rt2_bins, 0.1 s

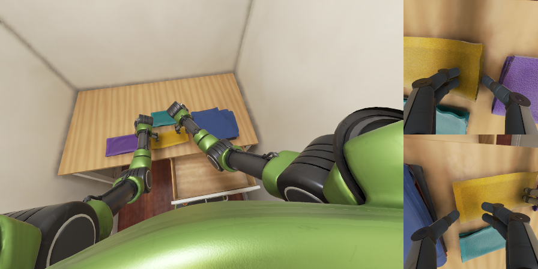R 559 12 908, 0 25 -97, -1 97 25, 40, tips 0 -29 146, 12 28 146, -12 28 146. L 560 234 853, 0 -17 -99, 0 99 -17, 40, tips 0 29 146, 12 -28 147, -12 -28 147. Base. Head -12 64. Camera 96 -12 1772, 43 -9 -90, -21 -98 0

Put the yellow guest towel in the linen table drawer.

0 128 128 128 128 128 128 175 128 128 128 128 128 128 128 128 128 128 128 127 128 128 128 173 128 128 128 128 128 128 128 128 128 128 128 128 128 128
